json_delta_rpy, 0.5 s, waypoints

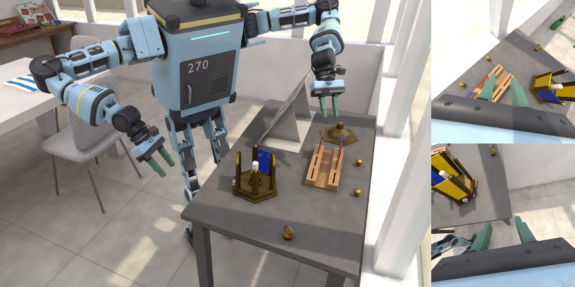R 382 -346 175, 47 35 -81, 59 -81 0, 50. L 537 244 262, 57 -30 -77, -45 -89 1, 32. Base. Camera 1179 -611 806, -72 42 -55, 52 85 -4

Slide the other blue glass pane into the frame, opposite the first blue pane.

{"right": {"position": {"x": 0.1, "y": -0.2, "z": -0.3}}, "left": {"position": {"x": -9.7, "y": 113.7, "z": -119.5}, "rotation": {"roll": 0.3, "pitch": -0.5, "yaw": -28.0}}}
